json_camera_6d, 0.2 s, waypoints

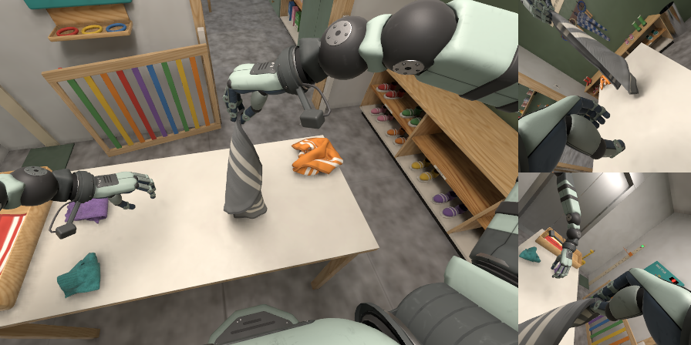R -39 -103 416, -33 47 82, -90 -42 -12, 1, tips 13 29 105, 18 42 106, 6 43 107, -10 38 102. L -291 68 575, 14 49 86, -83 53 -17, 40, tips 13 -13 105, 18 -66 105, 3 -66 106, -10 -66 102. Base. Head -12 54. Camera 691, 0 -59 -81
{"right": {"position": [-0.039, -0.103, 0.416], "rotation": [-0.286, 0.776, -0.562, -0.899, -0.420, -0.123], "gripper": 0.001, "thumb": [0.013, 0.029, 0.105], "index": [0.018, 0.042, 0.106], "middle": [0.006, 0.043, 0.107], "ring": [-0.010, 0.038, 0.102]}, "left": {"position": [-0.291, 0.068, 0.575], "rotation": [0.543, 0.687, -0.483, -0.828, 0.535, -0.171], "gripper": 0.040, "thumb": [0.013, -0.013, 0.105], "index": [0.018, -0.066, 0.105], "middle": [0.003, -0.066, 0.106], "ring": [-0.010, -0.066, 0.102]}, "base": [0.000, 0.000, 0.000], "head": [-0.209, 0.941]}

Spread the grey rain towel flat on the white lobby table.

{"right": {"position": [-0.040, -0.103, 0.415], "rotation": [-0.150, 0.801, -0.580, -0.928, -0.316, -0.197], "gripper": 0.000, "thumb": [0.017, 0.062, 0.089], "index": [0.016, 0.022, 0.096], "middle": [0.004, 0.031, 0.100], "ring": [-0.010, 0.038, 0.102]}, "left": {"position": [-0.291, 0.068, 0.575], "rotation": [0.543, 0.686, -0.484, -0.828, 0.535, -0.170], "gripper": 0.040, "thumb": [0.012, -0.013, 0.105], "index": [0.018, -0.066, 0.106], "middle": [0.002, -0.066, 0.106], "ring": [-0.010, -0.066, 0.102]}, "base": [0.000, 0.000, 0.000], "head": [-0.209, 0.941]}
